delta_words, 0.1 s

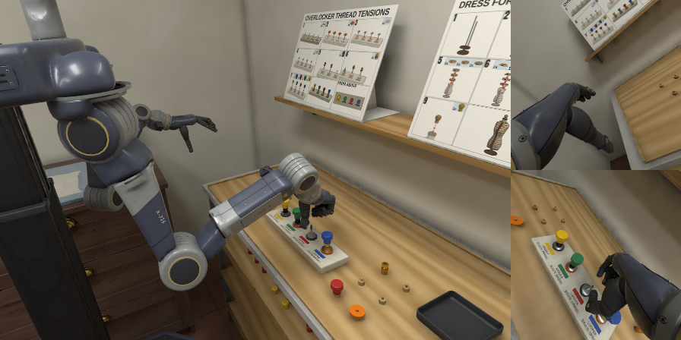R 108 508 765, -5 100 6, 57 -2 82, 17, tips 17 24 107, 17 69 107, 6 43 74, -10 40 66, -22 39 59. L -231 388 1187, 45 87 21, -78 50 -37, 96, tips 15 12 123, 21 -106 124, 4 -106 125, -13 -107 122, -28 -104 102. Base. Camera 589, -3 41 91, 100 8 0

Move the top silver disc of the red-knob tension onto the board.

R right 0 tipaway 0 open 1t500500499i500501500m501500500r500500500l501501500 L right 0 B500500500
